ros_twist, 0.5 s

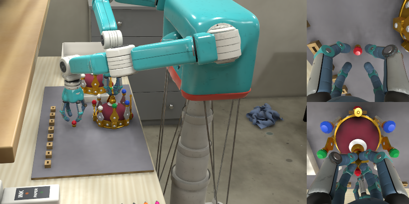R 339 -64 138, -1 1 -100, 72 70 0, 4, tips 0 -9 122, 11 0 122, 0 8 122, -9 0 122. L 492 -32 55, 0 1 -100, -87 -50 0, 38, tips 0 26 123, 26 0 123, 0 -26 123, -26 0 123. Base. Camera 485 1355 819, -19 -87 -45, -98 19 5

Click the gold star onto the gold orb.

right_twist: {linear: {x: 0.001, y: 0.000, z: 0.012}, angular: {x: 0.00, y: 0.00, z: 0.00}}
right_gripper: {position: 0.017}
right_thumb: {thumb_x: 0.000, thumb_y: -0.051, thumb_z: 0.024}
right_index: {index_x: 0.064, index_y: 0.000, index_z: 0.037}
right_middle: {middle_x: 0.000, middle_y: 0.068, middle_z: 0.041}
right_ring: {ring_x: -0.064, ring_y: 0.000, ring_z: 0.037}
left_twist: {linear: {x: -0.001, y: -0.001, z: -0.043}, angular: {x: 0.00, y: 0.00, z: 0.00}}
left_gripper: {position: 0.018}
left_thumb: {thumb_x: 0.000, thumb_y: -0.016, thumb_z: 0.000}
left_index: {index_x: -0.015, index_y: 0.000, index_z: 0.000}
left_middle: {middle_x: 0.000, middle_y: 0.017, middle_z: 0.000}
left_ring: {ring_x: 0.015, ring_y: 0.000, ring_z: 0.000}
cmd_vel: {linear: {x: 0.000, y: 0.000}, angular: {z: 0.000}}
